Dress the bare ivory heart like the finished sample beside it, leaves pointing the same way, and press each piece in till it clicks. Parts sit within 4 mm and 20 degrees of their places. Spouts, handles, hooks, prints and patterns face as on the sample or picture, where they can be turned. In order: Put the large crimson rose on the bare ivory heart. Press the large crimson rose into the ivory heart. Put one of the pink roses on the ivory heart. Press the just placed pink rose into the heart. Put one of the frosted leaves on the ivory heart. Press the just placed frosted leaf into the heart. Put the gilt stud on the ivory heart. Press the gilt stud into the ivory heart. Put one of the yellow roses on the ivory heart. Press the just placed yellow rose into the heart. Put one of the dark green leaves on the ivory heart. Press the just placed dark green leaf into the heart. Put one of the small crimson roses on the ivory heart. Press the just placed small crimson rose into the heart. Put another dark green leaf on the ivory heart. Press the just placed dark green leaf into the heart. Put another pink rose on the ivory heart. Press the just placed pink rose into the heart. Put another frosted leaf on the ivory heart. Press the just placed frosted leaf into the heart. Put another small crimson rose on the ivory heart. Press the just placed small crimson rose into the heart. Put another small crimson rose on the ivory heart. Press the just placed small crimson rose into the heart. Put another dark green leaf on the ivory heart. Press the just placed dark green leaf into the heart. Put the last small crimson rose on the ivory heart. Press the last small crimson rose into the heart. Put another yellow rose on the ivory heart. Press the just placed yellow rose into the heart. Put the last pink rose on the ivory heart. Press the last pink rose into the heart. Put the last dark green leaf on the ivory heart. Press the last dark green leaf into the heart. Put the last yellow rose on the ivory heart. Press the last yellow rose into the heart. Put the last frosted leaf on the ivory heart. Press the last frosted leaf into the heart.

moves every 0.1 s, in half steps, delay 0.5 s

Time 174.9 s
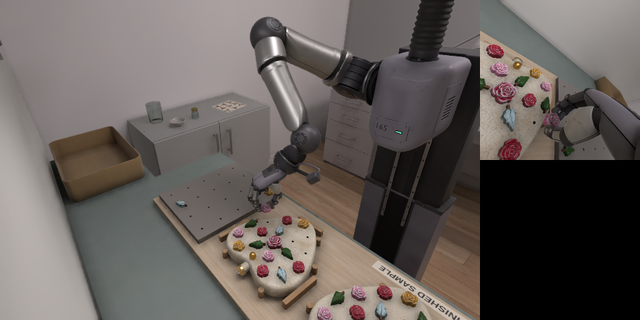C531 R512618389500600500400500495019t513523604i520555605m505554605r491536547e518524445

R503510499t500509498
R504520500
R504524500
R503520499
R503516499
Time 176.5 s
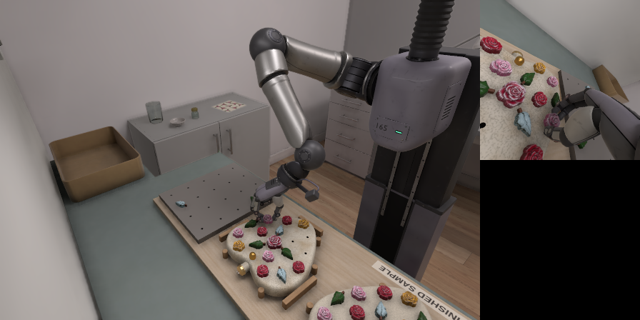C531 R513625387501600500400501506020t513523604i520555605m505554605r491536547e517529436

R500472500501500503500t500501500i499500500m500500499
R494468499501500510500t500496500i500504500m500504500r500499501
R484476500502500520500m500504501r500499504
R477486500502500524500i500504500r500498505
R472494499501500522500r500498506
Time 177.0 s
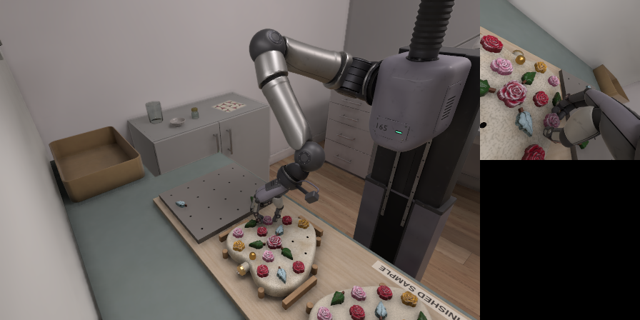C531 R513626387501600500400501506023t513521605i520557605m505556605r491536547e517530436

R478502501501502514500m500501500r500499504
R490510501r500500503
R499516502501500503500m500501500r500500502
R503518499
R503522499
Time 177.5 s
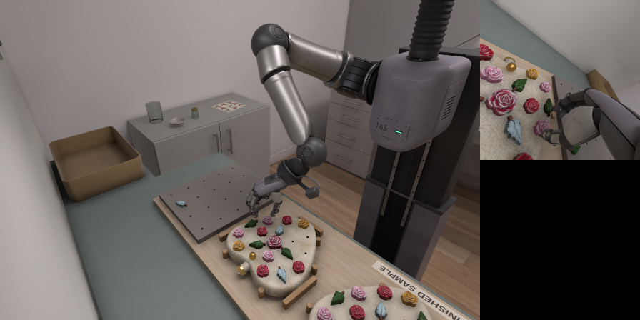C531 R510621387492600500401492506031t513517605i520561605m505561605r491535550e518527435

R500526500
R499526502
hold
Rt501495502
R495524501t501494502
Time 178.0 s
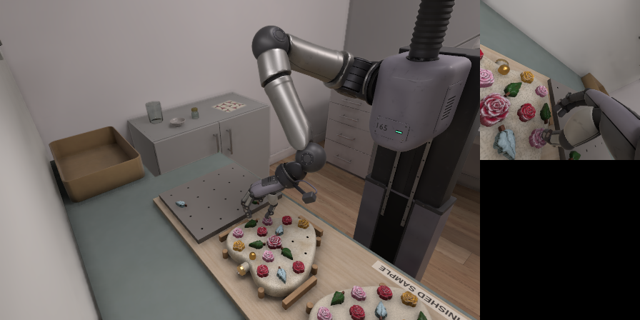C531 R507623387485599501401485507032t513517604i520562605m505562605r491534555e518528433

Rt501493502
R495522501504502498500t501497502i500497500m500497500
R492508502502502485500t501500501i500498500
R491490504501500472500t501506499i499496499m500495498r500500498
R490482508500490474500t501512498i499493499m500493498
R495478516499480486500t499498500i500499500m500501500r500500501
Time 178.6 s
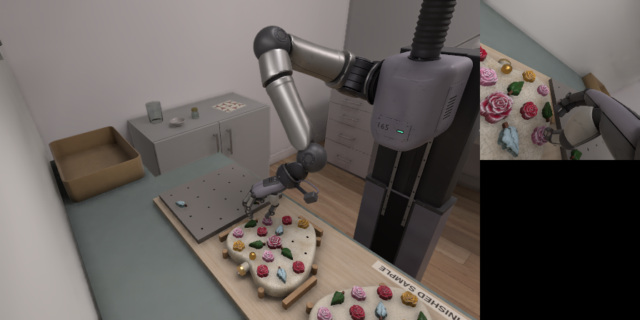C531 R508623387486599500401486506029t512520603i520562605m505562605r491534555e518528433

R502484532500468496500t499494501i501502501e497488566
R501492545500460500500
R498496557499456502500
R496498568500454500500
R497504573500454500500
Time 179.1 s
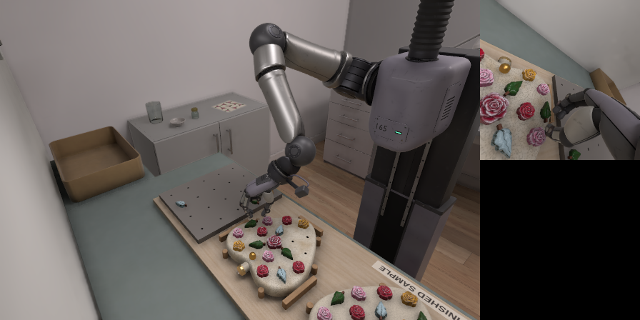C531 R506622388500600500400500504016t513527603i519556604m505556604r491534554e517527439

R498508572500454500500
R499516567500454500500
R500520558500456500500
R501524545500460500500
R502524532500468500500
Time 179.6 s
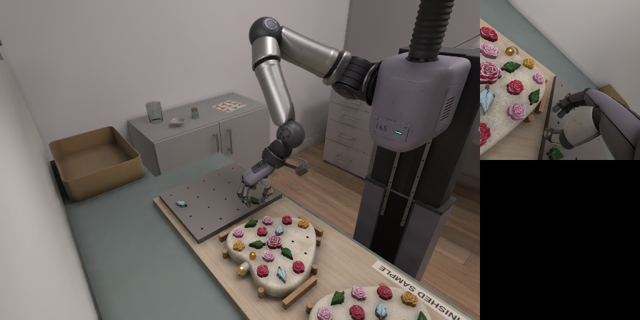C531 R506620399500600500404500474028t512519604i520559606m505560605r491534556e517525457

R501518517500480500500
hold
hold
hold
hold
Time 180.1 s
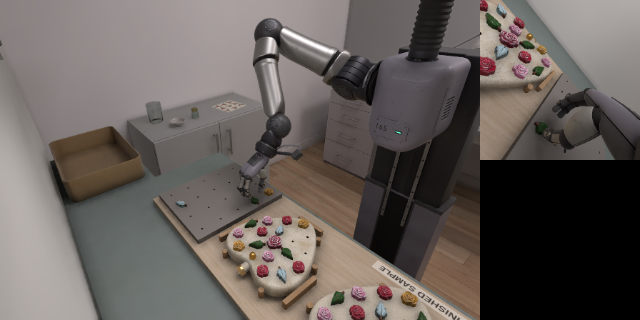C531 R505624413500600499417500444028t512519604i520559606m505560605r491534556e522527479

R499512497
R500524496
R500528496
R502522497t500504500i500495500m500496500e490526501
R501514498t500505500i500494500e493518503
Ri500494500m500495500e497512501
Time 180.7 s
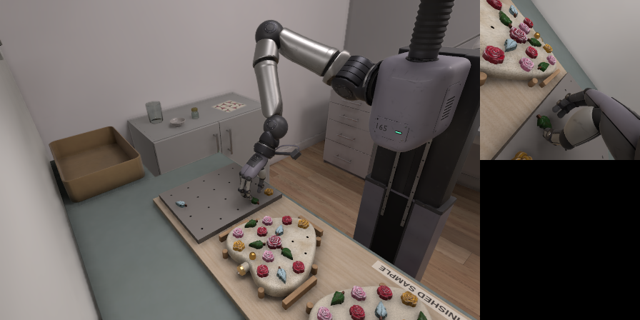C531 R505626414500600500421500439028t512519604i520559606m505560605r491534556e523528482

Rt500504500i500494500m500495500
Rt500503500m500495500
R503500499t500503500m500496500
Ri499497499m500500499r500500499
R503494499t501507498i499494498m500498499r500500498
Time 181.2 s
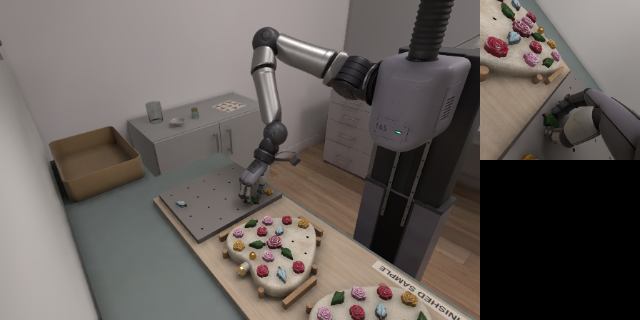C531 R505631414500600500421500439021t512523604i520555606m505557605r491534556e520533481

R503484499t502512496i498492497m500496498r500500497
R501472498502508501500t502513495
R502464497502516501500t502513496i498490497m500495498r500500498
R507458488500528500500r500500498
R516454477500534500500r500500498e500476474
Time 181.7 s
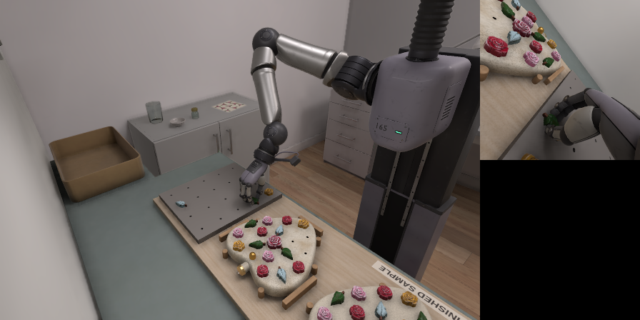C531 R505631414500600499421500439015t512525605i520552606m505552605r491534555e520533481

R529456459500538500500r500500498
R543462442502540501500
R556474424502540501500r500500498
R565484413500540500500
R571494407500540500500
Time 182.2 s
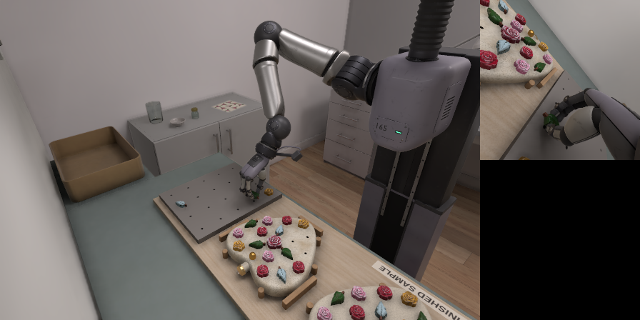C531 R505625413500600500415500448012t512526604i520551606m506550604r491534552e522529480

R572498406500540500500r500501498
R573500404500538500500
R572498406498538499500e521524365
R568498412498540499500e525528382
R560500424498540499500r500501499
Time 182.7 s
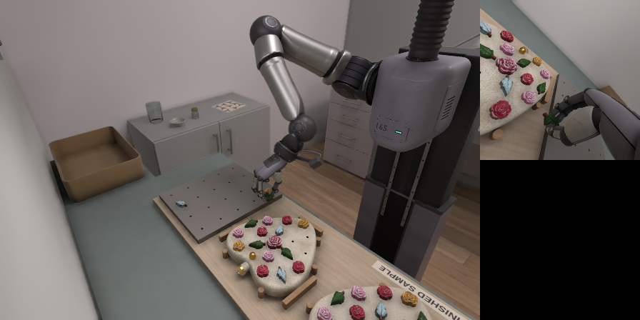C531 R515618399500600500403500476012t512526604i520551606m506550604r491534549e518524460

R547506442498534499500
R534510460500526500500
R518508478500516500500
R508504491
hold
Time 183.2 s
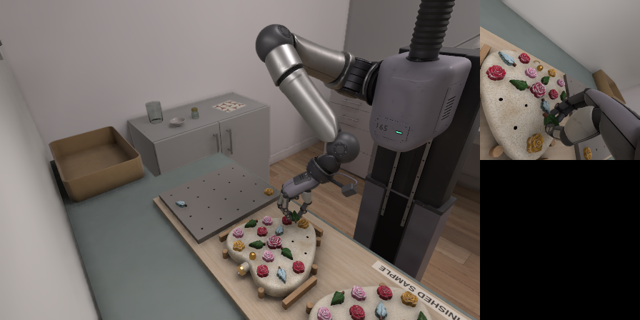C531 R530618379500600500400500506012t512526604i520551606m506550604r491535547e520527429

hold
hold
R500510500
R498520499
R500524500
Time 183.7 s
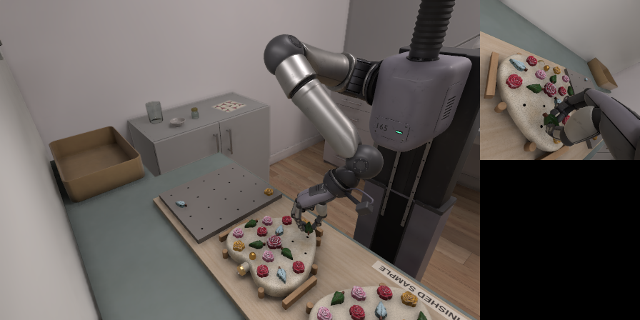C531 R536620372500600500402500521012t512526604i520551606m506550604r491536547e524531417

R500520500
R501516498
R501514498
R503510499
R502504501
Rt502509498i499493498m499499500r500501500
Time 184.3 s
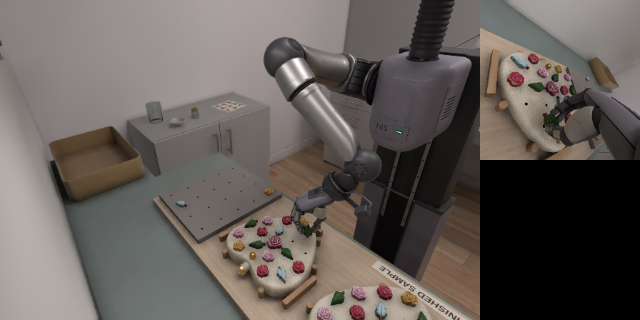C531 R535622372500600500402500521012t512526604i520551606m506550604r491536547e524533416

hold
R502498501500502500500
Rm500498499
hold
R501500498t501507498i499494498
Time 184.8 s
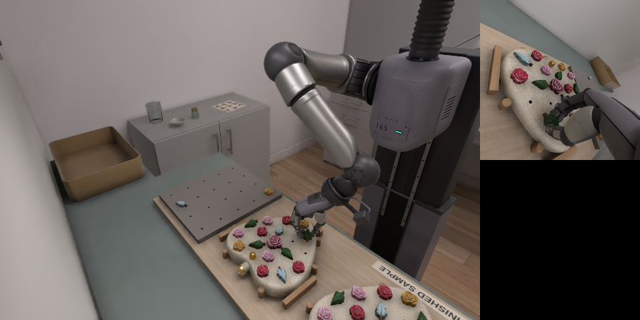C531 R535625372500600500402500521012t512526604i520551606m506550604r491536547e524535414

R501504498t500502500i500498500m500499500
R503508499t500499500i500501500m500501500
Rt500498500i500502500m500503500
Rt500497500i500503500m500504500
R500500500
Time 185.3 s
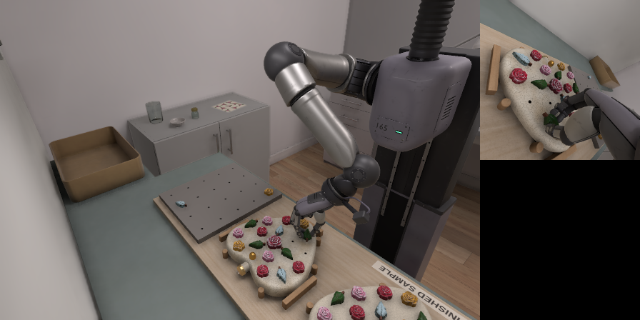C531 R535625372500600500402500522012t512526604i520551606m505550604r491537547e524535415

R500498500t500499500i500503500r500500501
R500488500i499502499m500501500r500499504
R500476500501500503500t501498500i499504499m500504501r500499504
R495472504503500511500t501494500i500507499m500508500r500499504
R487476506505500519500i500506500m500507501r500499504
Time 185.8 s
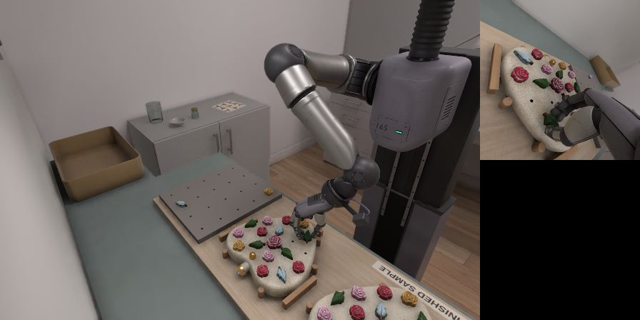C531 R535626372500600500402500522017t512524604i521553606m505552604r491537547e524535414

R480486509505500522500r500499504
R478494510505500519500r500499503
R484502507503500514500r500499502
R491510504
R497516501
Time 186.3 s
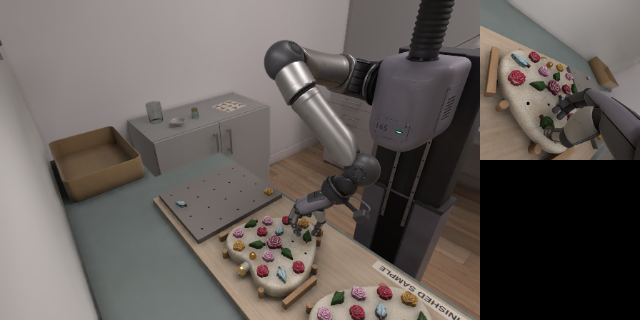C531 R535623372498600500402498522025t513521604i520559605m505558605r491536551e525533415

R500518500
R502522501
R502526501
R500526500
Rt500497502
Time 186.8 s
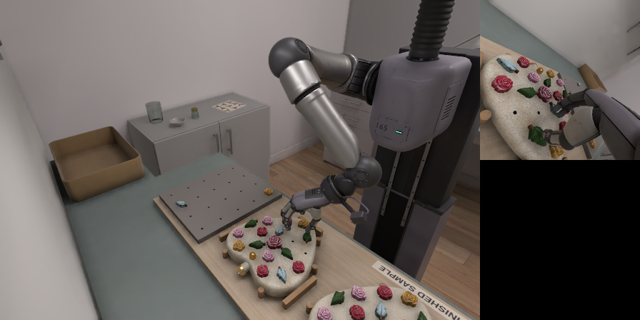C531 R530622374486599503403486522033t513517604i520562605m505562606r491534555e527533412

Rt500495502
R495524501t501493502
Rt501492502
R495520501503500499500t501490502i500501500m500501500
R492504502499500486500t501489503
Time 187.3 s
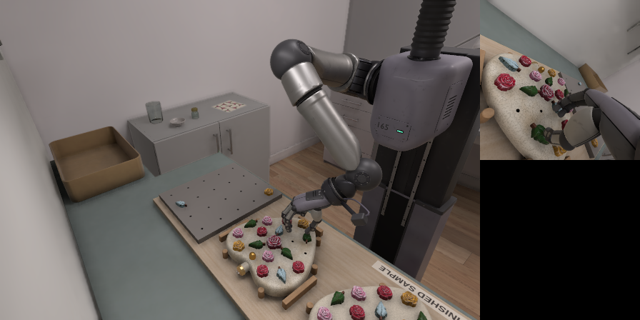C531 R531624374486599502403486522029t512520603i520562605m505562606r491534555e527534412

R491486504496500472500t501488503
R492478509497510475500t501488502
R496476518497520486500t501494500
R495484535499532497500t500503499
R491492549500540500500t500506499
R485498563500546500500
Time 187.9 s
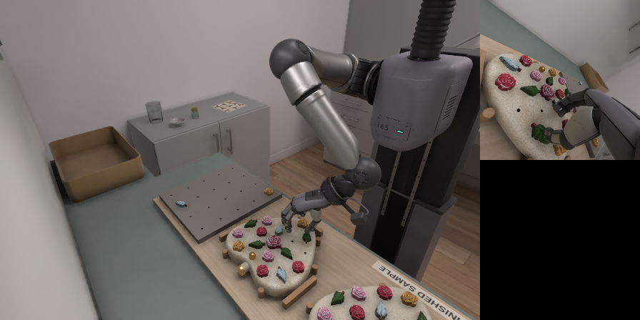C531 R531624374489599502403489522030t512520604i520563605m505563606r491534555e526533413

R481498573500548500500
R480498579500548500500e478504552
R482498580502548501500e477504556
R482500580502546501500
R480500579502546501500
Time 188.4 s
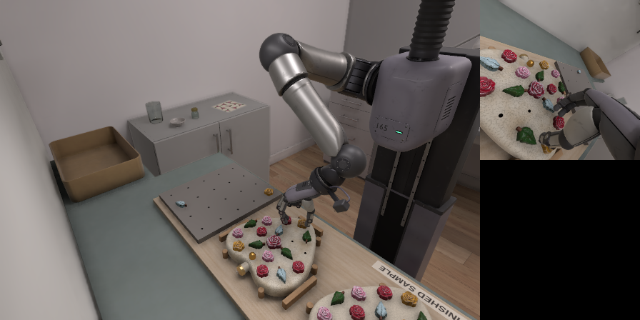C531 R529620379500600500407500537038t513513605i520563605m505563606r491534555e522531422

R480500579500548500500
R480500579500548500500
R482504580500548500500
R482510580502546501500
R483516574502548501500
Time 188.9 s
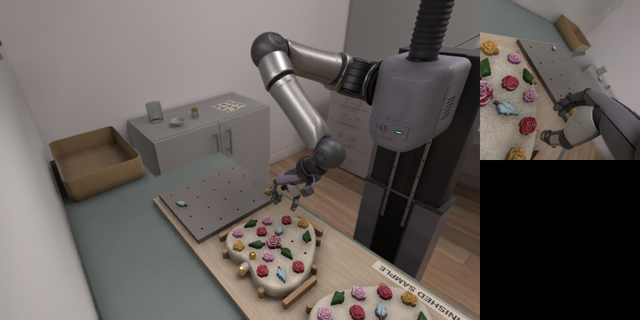C531 R525620396500600500426500568036t513515605i520563605m505563606r491534555e517531433

R485520563500546500500
R488522547500540500500
R492522533500532500500
R497516520502522501500
hold
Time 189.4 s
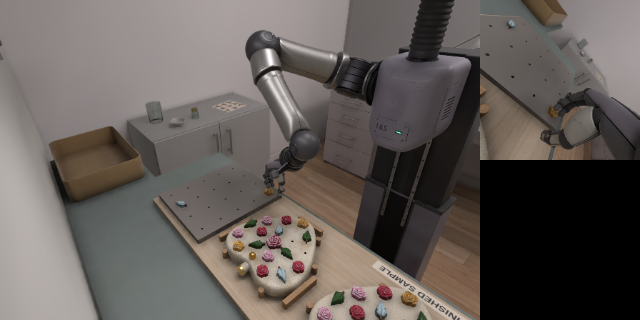C531 R520621413500600500455500589036t513515605i520563605m505563606r491534555e514532448

R502502501
hold
hold
R502512497
R502526497
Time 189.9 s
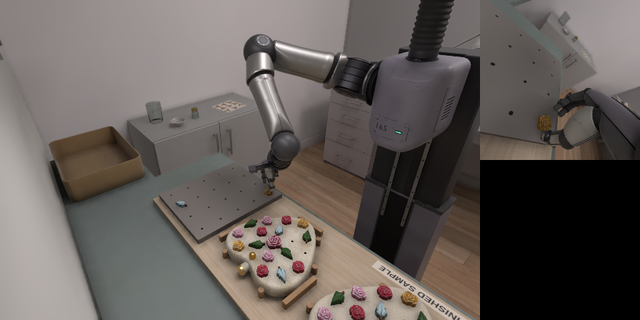C531 R517626424500600500482500598036t513515605i520563605m505563606r491534555e513535456

R502528497
R503522499t499505500i500495500m500495500
R503514499t499506500m500494500
Ri500495500m500494500
Rt500506500i500494500m500495500
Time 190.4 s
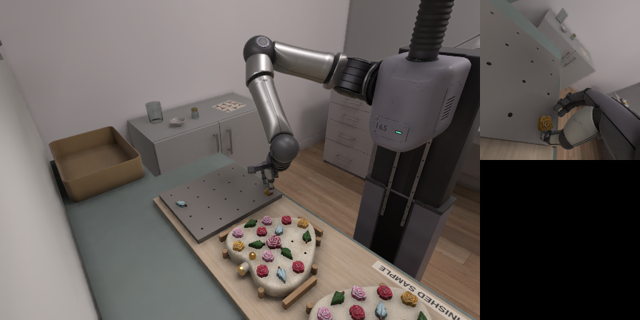C531 R517627424500600500484500599036t513515605i520563605m505563606r491534555e513536456

Rt501507498i500497499m500497498
Rt501513497i499494499m500495498r500500498
Rt501516495i499493498m500494497
Rt501514496r500500497
Ri499492498m500494498
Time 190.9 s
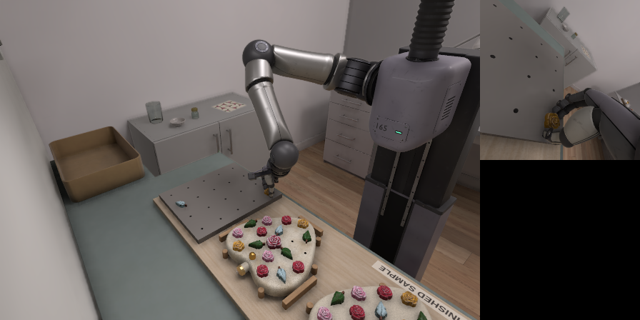C531 R517631424500600500483500599026t512519605i520558605m505557606r491534555e512538453

Rt501508498i499494498m500496499r500500498
Rr500500498
Rr500500498
Rt501509498i499495499r500500498
R501492498
R501484498500498500500m500497499r500501498
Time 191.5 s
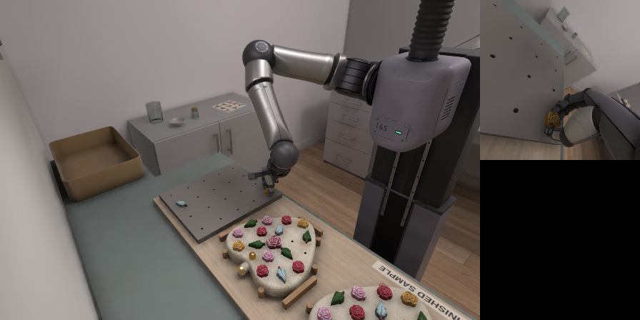C531 R517631424500600500483500599019t513524604i520556605m505554604r491534552e512538453

R503472499500490500500
R504464498500480500500
R503458495500468500500
R502454492500458500500r500501499e509474520
R504456486500454500500
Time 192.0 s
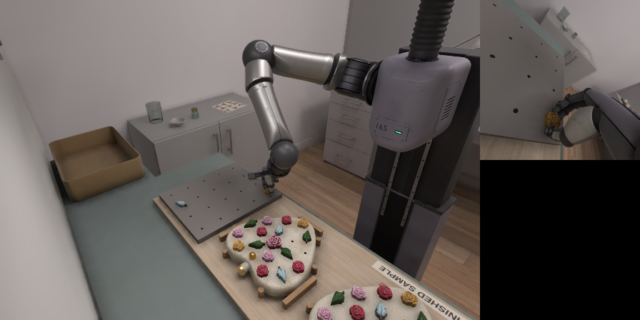C531 R517631424500600500483500599020t513523604i520556605m505554605r492534550e512538454

R505462480500452500500
R507474474500452500500
R508482467502450501500
R508492467502452501500
R506496466500452500500
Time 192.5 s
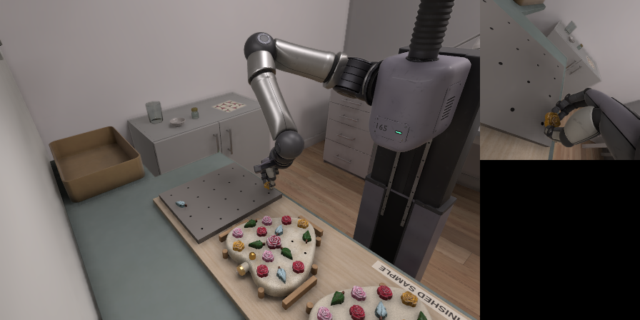C531 R517624423500600500467500594020t513523604i520556605m505554605r491535548e514533456

R506498466500452500500
R506498466500452500500
R509498466500452500500
R508498467500452500500
R508500467500452500500
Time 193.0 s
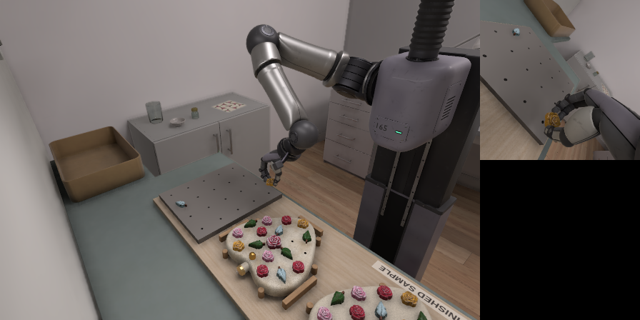C531 R518618418500600500435500576020t513523604i520556605m505554605r491536547e515529455

R508500467500452500500
R508498467498452499500e502498501
R507498465498452499500e501498503
R506498466500450500500e502496504
R506498466500450500500e505492503
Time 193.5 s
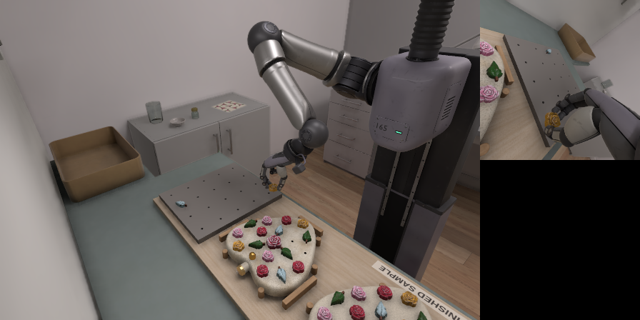C531 R519618411500600500412500548020t513523604i520556605m505554605r491536547e516526451

R508498467499452502500e504494505
R508498467500452500500e503494507
R508500467500452500500
R506500466500452500500
R506500466500452500500
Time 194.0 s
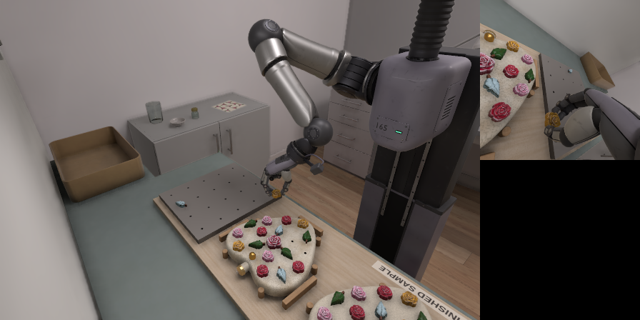C531 R521618404500600500401500513020t513523604i520556605m505554605r491536547e517525450

R508498467500452500500
R508498467500452500500
R508498467497452501500
R506498466498452499500
R506498466500452500500
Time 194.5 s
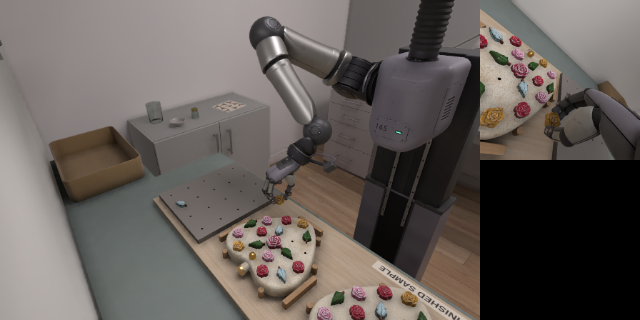C531 R522618397500600500403500476020t513523604i520556605m505554605r491536547e517524451

R506498466500452500500e501498505
R509500466500452500500e500500500
R506498466500452500500e502496501
R508500467500452500500
R506498466499452502500
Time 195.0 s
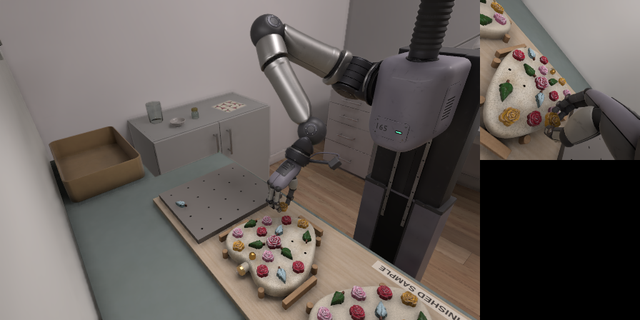C531 R523618390500600500418500443020t513523604i520556605m505554605r491536547e518523453

R509498466499452502500
R508498467500450500500
R506498466500450500500
R506498466500452500500
R508500467500452500500
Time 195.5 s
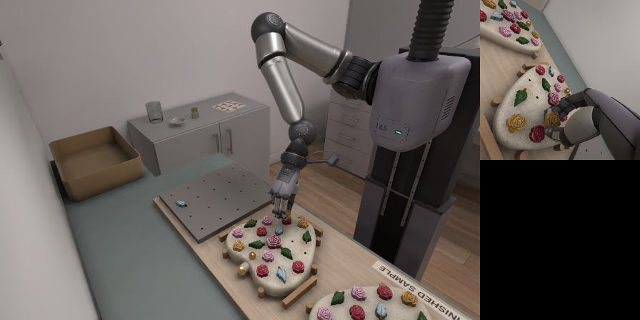C531 R524618382500600500444500417020t513523604i520556605m505554605r491536547e519522453

R507500469500452500500
R507500474500454500500
R505504480500458500500
R504510486500466500500
hold
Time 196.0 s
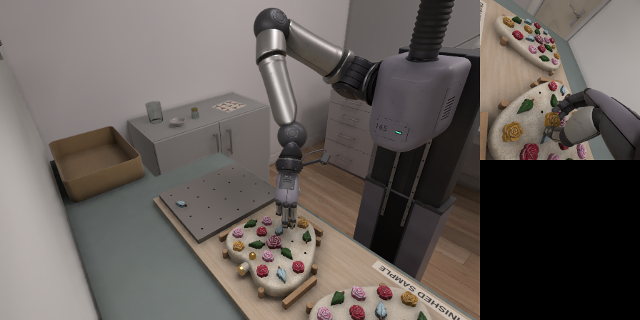C531 R525618375500600500478500402020t513523604i520556605m505554605r491536547e521519447

R503504495500490500500
Rt500508498i500494498
hold
hold
R503510499
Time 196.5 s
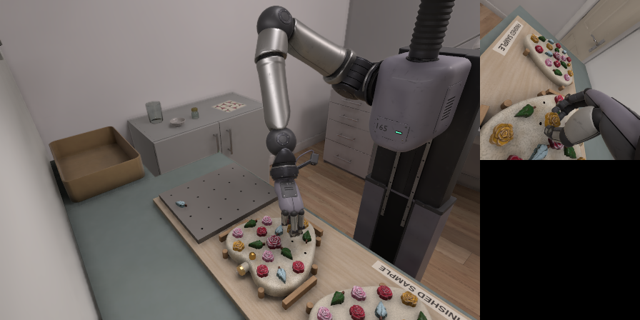C531 R526619370500600500511500401020t513523604i520556605m505554605r491536547e522518440

R502522501
R502524501
R503520499
R503516499
R503514499
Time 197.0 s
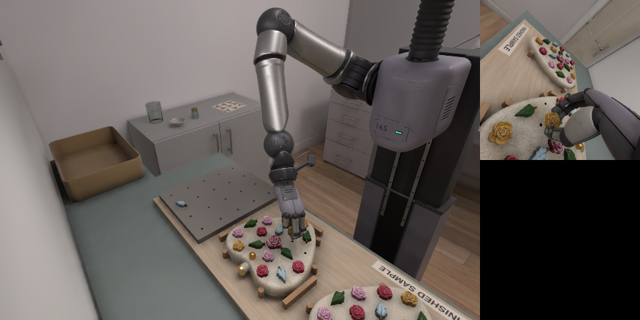C531 R526620369500600500515500401019t512523604i521556605m505554605r491536547e522519439

hold
hold
R503500499
R503500499
hold
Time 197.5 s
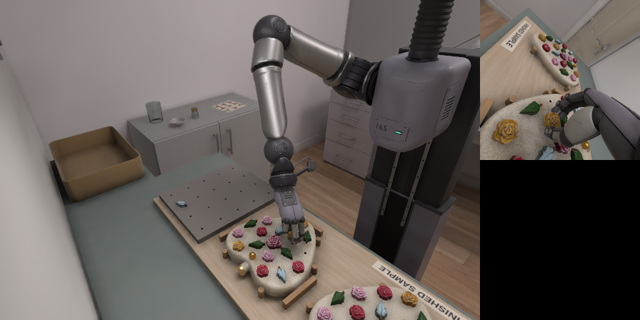C531 R527624370500600500515500401019t512523604i521556605m505554605r491536547e519523439

Rt502509498
hold
R503502499t501504499i499497499m500498499
R503504499t499500500i500499500m500500501
R503506499t499498500i500501500m500502500
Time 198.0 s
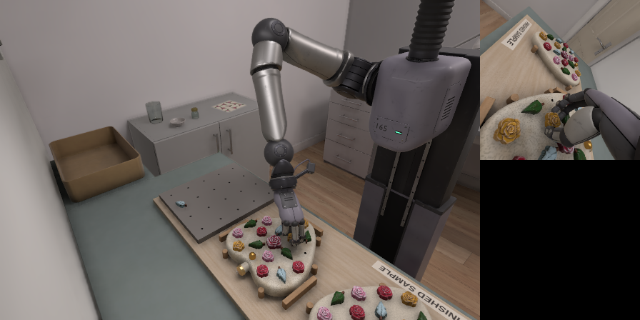C531 R527625370500600500515500401019t512523604i521556605m505554605r491536547e519524439

Rt500498500i500503500m500503500
R503494499t500498500i500503500m500503500
R503478499m500502500
R503470495496500500500t500496500i500503500m500504500r500499502
R504472486485500498500t501497500m500504500r500499504
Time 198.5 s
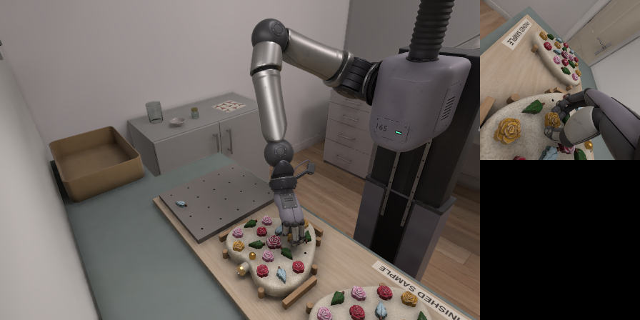C531 R527626370500600500515500401021t512522604i521556605m505554605r491536547e518525439

R505480477479500496500t501497500i499502500r500498505
R504490470477500495500m500502500r500499505
R502500473483500497500r500499504
R503506483r500500503
R502512492496500500500
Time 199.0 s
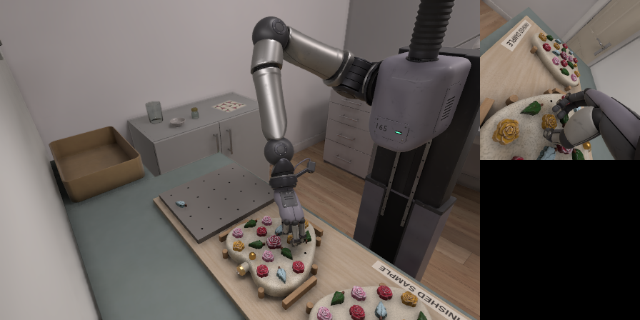C531 R527624369500600499515499401027t512519604i521560605m505558605r491536548e519523440

R504516498
R503520499
R503526499
R501526498
hold
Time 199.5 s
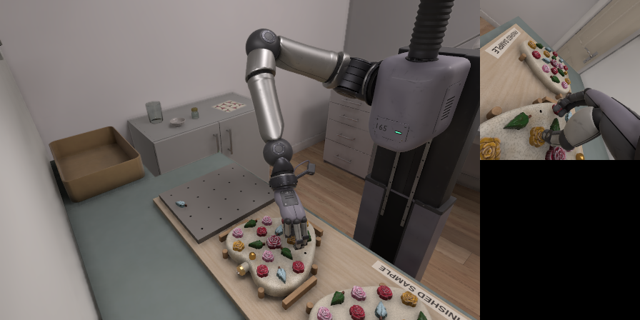C531 R527622364502599486515486402033t512517604i520561605m505562605r492534554e515531446

R500526496
Rt502497502
hold
Rt502497502
R503516495507500500500t501498501
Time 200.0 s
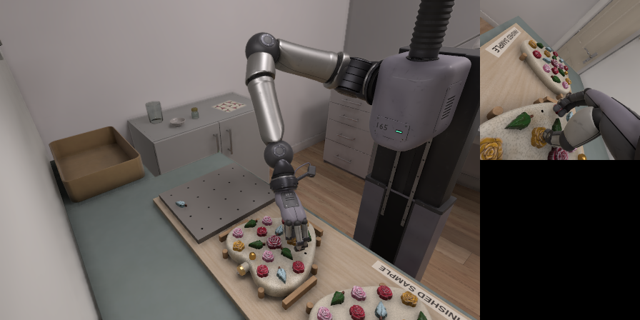C531 R528623364502599485515485402031t512518603i520561605m505562605r492534555e514533446

R504500493522500502500t501503500i500498500m500497500r500500499
R496486495528502503500t501508499i500495500m500495499r500500497
R484480504520506503500t502512498i499493499m500493498
R465478523508512502500t501512497i499493499m500493498
R443486540502514501500t500494501i500502500m500502501r500500503
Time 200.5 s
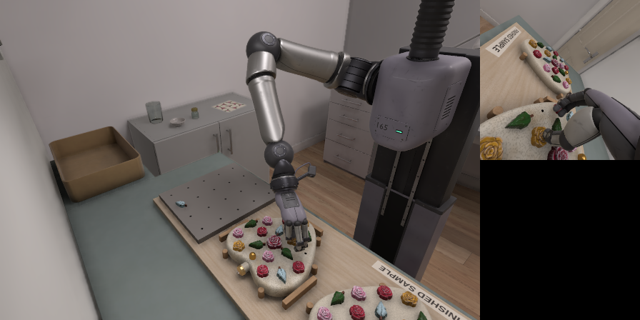C531 R528623364502599486515486402031t512518604i520561605m505562605r492534555e514532445

R421494553500516500500i501505501r500500503
R405498559500518500500i501505501
R398500564500518500500
R396498568500518500500e494502545
R395500569500518500500
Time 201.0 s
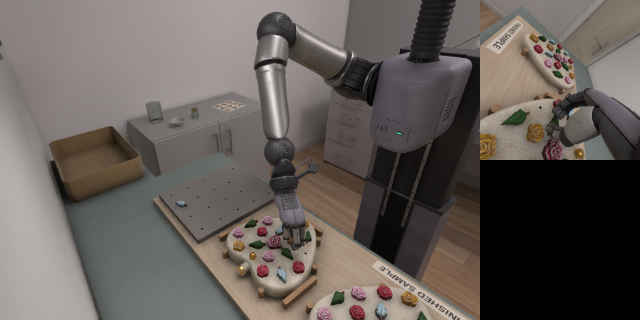C531 R525621365500600500513500401014t513529602i519555604m505555603r492534552e522520436

R393498568499518502500
R393498568501520503500
R393498568502520501500
R393500568502518501500
R393500568502518501500
